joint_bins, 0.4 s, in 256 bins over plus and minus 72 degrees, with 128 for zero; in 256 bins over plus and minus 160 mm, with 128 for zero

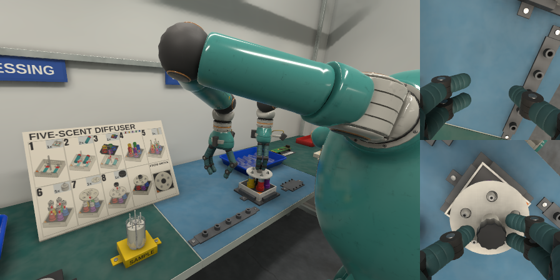R joints 103 28 -88 100 -82 73 139, 356 53 127, -4 3 -100, -67 74 5, 32, tips 0 -25 145, 12 24 146, -12 24 147. L joints 99 75 -99 121 -85 67 -101, 384 240 131, 1 0 -100, -96 -27 0, 39, tips 0 29 145, 12 -28 146, -12 -28 146. Torso joints 485. Base. Camera -100 679 436, 75 -60 -28, -62 -79 5

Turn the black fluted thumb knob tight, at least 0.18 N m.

126 125 132 124 128 135 43 65 128 128 129 128 128 128 128 128 128 128 128 128 128 128 128 128 79 128 128 128 128 128 128 128 128 128 128 128 128 128
